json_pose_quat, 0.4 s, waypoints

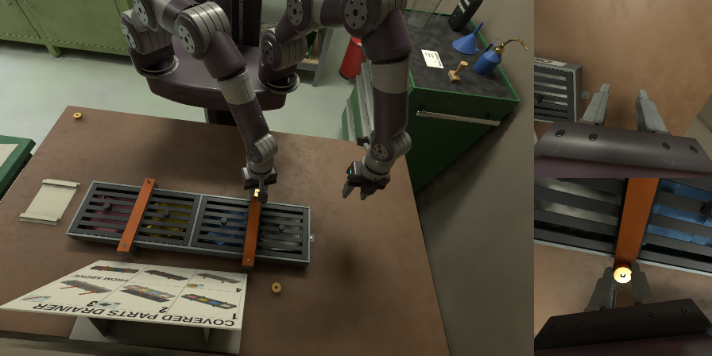R 361 162 72, 0 0 -100, 37 -93 0, 27. L 370 445 146, 0 0 -100, 0 100 0, 42. Base. Camera 770 166 812, -53 3 -85, -8 99 8
{"right": {"position": [0.361, 0.162, 0.072], "rotation": [0.000, 0.983, 0.186, 0.000], "gripper": 0.027}, "left": {"position": [0.370, 0.445, 0.146], "rotation": [0.001, -0.002, -1.000, 0.001], "gripper": 0.042}, "base": [0.000, 0.000, 0.000]}

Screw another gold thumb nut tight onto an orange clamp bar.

{"right": {"position": [0.361, 0.162, 0.073], "rotation": [0.001, 0.984, 0.180, 0.004], "gripper": 0.041}, "left": {"rotation": [0.001, -0.002, -1.000, 0.000]}}
